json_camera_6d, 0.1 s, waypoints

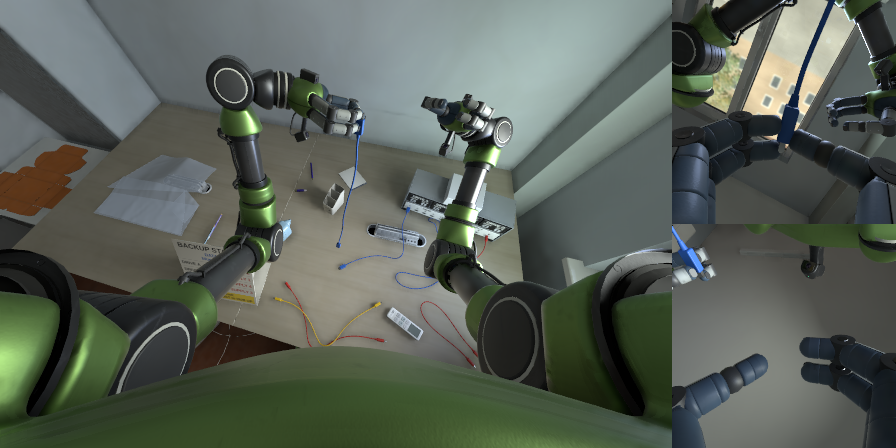R 218 -221 418, -53 19 -82, 78 49 -39, 25, tips 0 -21 129, 12 20 131, -12 20 131. L 49 -183 401, 88 45 -14, 41 -59 70, 4, tips 0 12 128, 12 -10 130, -12 -9 130. Base. Head 0 62. Camera 1775, 0 -47 -88
{"right": {"position": [0.218, -0.221, 0.418], "rotation": [-0.328, 0.849, 0.414, 0.779, 0.491, -0.391], "gripper": 0.025, "thumb": [0.000, -0.021, 0.129], "index": [0.012, 0.020, 0.131], "middle": [-0.012, 0.020, 0.131]}, "left": {"position": [0.049, -0.183, 0.401], "rotation": [-0.230, 0.675, 0.701, 0.411, -0.585, 0.699], "gripper": 0.004, "thumb": [0.000, 0.012, 0.128], "index": [0.012, -0.010, 0.130], "middle": [-0.012, -0.009, 0.130]}, "base": [0.000, 0.000, 0.000], "head": [-0.001, 1.081]}

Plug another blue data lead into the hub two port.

{"right": {"position": [0.218, -0.221, 0.418], "rotation": [-0.327, 0.849, 0.414, 0.778, 0.491, -0.392], "gripper": 0.024, "thumb": [0.000, -0.021, 0.129], "index": [0.012, 0.020, 0.131], "middle": [-0.012, 0.020, 0.131]}, "left": {"position": [0.087, -0.199, 0.389], "rotation": [-0.226, 0.679, 0.698, 0.396, -0.591, 0.703], "gripper": 0.000, "thumb": [0.000, 0.007, 0.126], "index": [0.012, -0.005, 0.127], "middle": [-0.012, -0.006, 0.128]}, "base": [0.000, 0.000, 0.001], "head": [-0.002, 1.081]}
